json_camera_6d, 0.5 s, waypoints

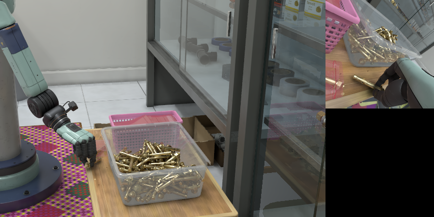R -232 170 1488, 20 96 19, 85 -7 -52, 0, tips 15 38 124, 16 57 125, 7 45 63, -10 42 56, -22 42 51. Camera 706, 2 -94 -35
{"arm": {"position": [-0.232, 0.170, 1.488], "rotation": [0.488, -0.264, 0.832, 0.850, -0.072, -0.522], "gripper": 0.000, "thumb": [0.015, 0.038, 0.124], "index": [0.016, 0.057, 0.125], "middle": [0.007, 0.045, 0.063], "ring": [-0.010, 0.042, 0.056], "little": [-0.022, 0.042, 0.051]}}

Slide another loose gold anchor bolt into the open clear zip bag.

{"arm": {"position": [-0.228, 0.166, 1.493], "rotation": [0.098, -0.294, 0.951, 0.979, -0.143, -0.145], "gripper": 0.000, "thumb": [0.018, 0.056, 0.117], "index": [0.019, 0.038, 0.118], "middle": [0.007, 0.045, 0.063], "ring": [-0.010, 0.043, 0.055], "little": [-0.022, 0.042, 0.051]}}
